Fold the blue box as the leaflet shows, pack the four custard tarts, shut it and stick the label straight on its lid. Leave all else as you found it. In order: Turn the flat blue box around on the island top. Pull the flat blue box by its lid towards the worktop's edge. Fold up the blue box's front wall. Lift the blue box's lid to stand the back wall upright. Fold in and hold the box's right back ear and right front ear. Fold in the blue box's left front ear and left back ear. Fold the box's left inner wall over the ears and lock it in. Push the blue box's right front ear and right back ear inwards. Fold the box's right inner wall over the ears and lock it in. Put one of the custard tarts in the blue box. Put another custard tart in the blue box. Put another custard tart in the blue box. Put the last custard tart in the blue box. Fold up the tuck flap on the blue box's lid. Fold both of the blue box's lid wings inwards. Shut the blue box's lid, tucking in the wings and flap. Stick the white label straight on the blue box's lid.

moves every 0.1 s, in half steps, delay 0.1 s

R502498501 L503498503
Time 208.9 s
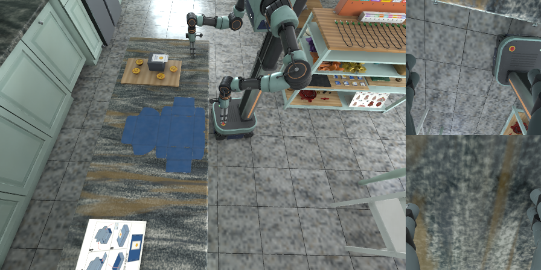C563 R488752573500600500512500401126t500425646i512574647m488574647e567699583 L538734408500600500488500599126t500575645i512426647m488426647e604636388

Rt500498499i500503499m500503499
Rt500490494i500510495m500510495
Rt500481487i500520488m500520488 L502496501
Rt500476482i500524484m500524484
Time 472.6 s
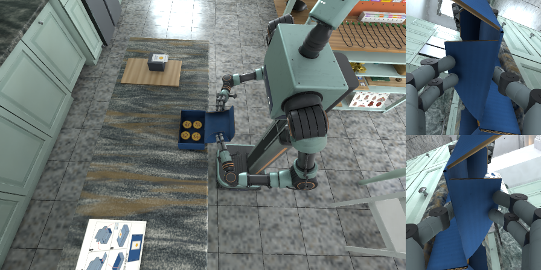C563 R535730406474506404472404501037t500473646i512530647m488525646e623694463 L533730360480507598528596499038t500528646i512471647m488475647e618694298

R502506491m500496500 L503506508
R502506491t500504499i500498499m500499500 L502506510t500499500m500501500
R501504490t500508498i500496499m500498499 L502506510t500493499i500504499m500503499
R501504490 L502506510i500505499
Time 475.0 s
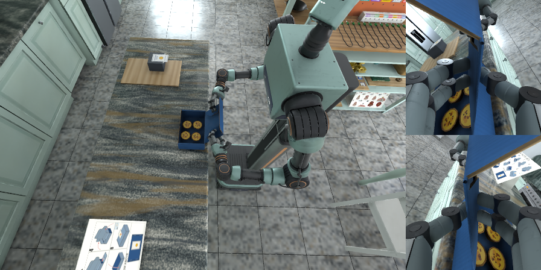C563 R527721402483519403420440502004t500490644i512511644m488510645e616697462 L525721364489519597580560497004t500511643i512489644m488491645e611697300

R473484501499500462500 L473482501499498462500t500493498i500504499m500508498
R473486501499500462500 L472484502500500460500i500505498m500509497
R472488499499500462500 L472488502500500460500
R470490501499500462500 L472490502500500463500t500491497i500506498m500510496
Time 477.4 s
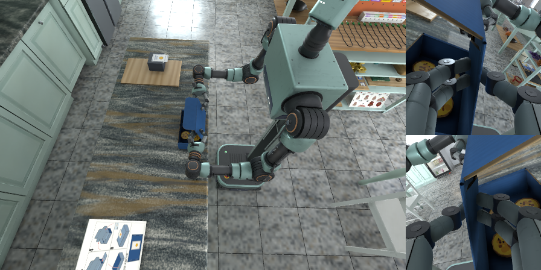C563 R505718402505523403405532503003t500489644i512510644m488509645e581702456 L504718365510523597594467498003t500511644i512491645m488491646e576701308

R531490498500500537500 L531488501501500535500t500488495i500510495
R523492498499500523500 L523492501500500524500
hold
hold
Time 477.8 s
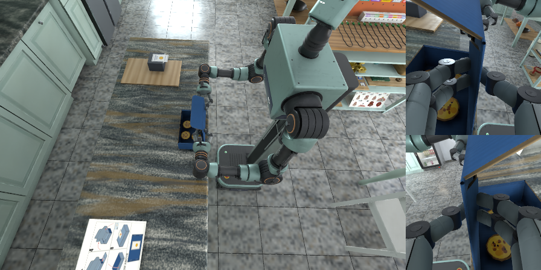C563 R510716402500524403401512503003t500489644i512510644m488509645e589702458 L509716365505524597599488498003t500511644i512491644m488491646e585702305

R497500497500500500500
hold
R503498500
Rt500509496i500492496m500492497 Lt500491496i500508496m500510496
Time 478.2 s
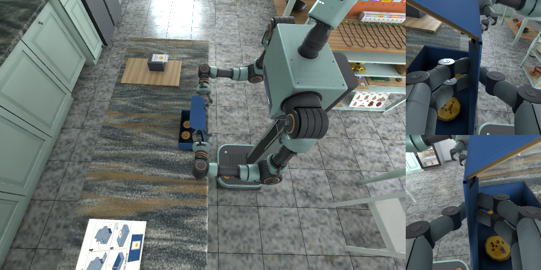C563 R510716402500524403401512503003t500489644i512510644m488509645e589702458 L508716365505524597599488498003t500511644i512490644m488492646e585702305

R499498504t500503499i500497499m500497499 L500498497t500497499i500503499m500503499
R495500509t500499500i500501500m500501500 L494498492t500501500i500499500m500499500
R492500512t500498500i500502500m500502500 L492500488t500502500i500498500m500498500
R493500515t500497500i500504500m500504500 L491500487t500503500i500497500m500497500
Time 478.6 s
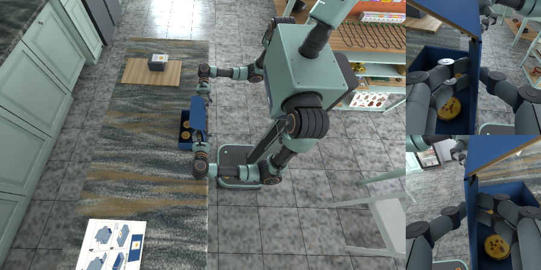C563 R509716403500524403401512503006t500487645i512511644m488510646e589702459 L507716364505524597599488497006t500513645i512489645m488491646e584702305

R493500515t500497499i500504500m500504500 L493500486t500503500i500496500m500496500
R494500516t500488499i500514501m500515500 L493500486t500512500i500486501m500484500
R494498519t500482499i500521501m500517500 L495500485t500518499i500479500m500480499
R495498524t500482499i500522500 L495500485t500519499i500479500m500484500
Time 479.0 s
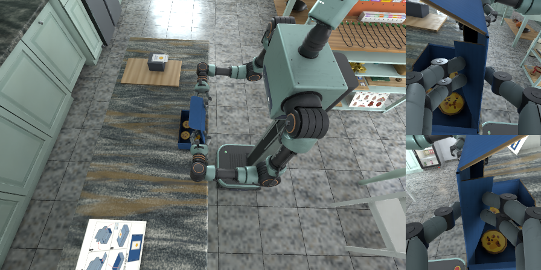C563 R507717407500524403401512503025t500478645i512521646m488519646e587701461 L505717361505524597599488497024t500522645i512480646m488482647e582701303

R498500536t500492500i500513500 L494498476t500508500i500487500m500492500
R502500549t500500501i500502501 L496498465t500500501i500498500
R503500561i500495501m500501501 L501498453i500503501
R503496564i500493501 L501498443t500497500i500505501
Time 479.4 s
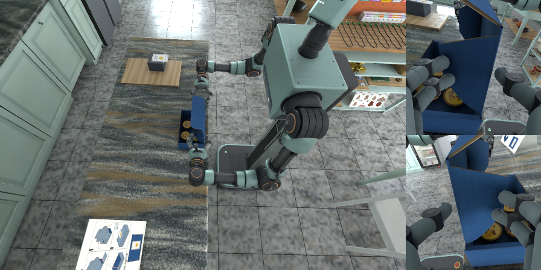C563 R506717415500524403401512503049t500467645i512536646m488530646e586699468 L504717355505524597599488497049t500533645i512465646m488470646e581700299

R503488564i500495500 L501498440
R503478564 L500500439i500503500
R504448554 L501510435
R503424539 L501516435
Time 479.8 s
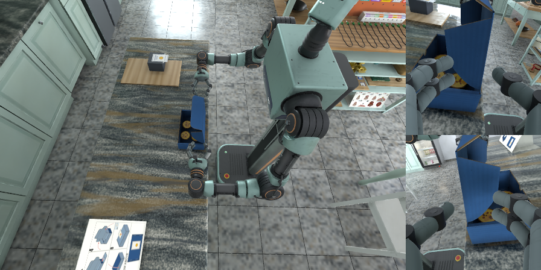C563 R507714429500524403401512503045t500468646i512531647m488530647e586694480 L504717342505524597599488498044t500531645i512469647m488470646e580696289

R504444520 L503510457
R505478504 L500502484
L501500498
hold
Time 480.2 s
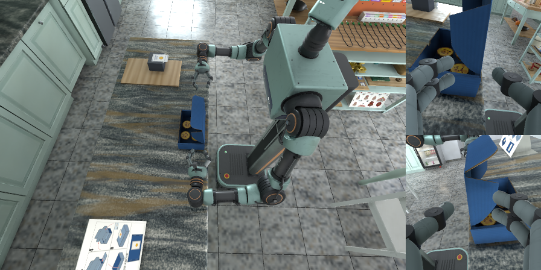C563 R507704433500524403401512503045t500468646i512530647m488530647e587689489 L503719334505524597599488497044t500531645i512470647m488470646e579693284

R502500501
hold
hold
L504498501
